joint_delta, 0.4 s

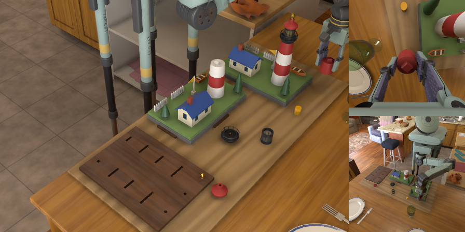R joints -74 109 81 105 69 93 66, 673 148 152, 0 0 -100, -99 15 0, 42. Torso joints 585. Base. Camera 1071 -1075 996, -49 55 -68, 75 66 0

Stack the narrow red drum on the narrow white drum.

R488541463457456539207496 T501
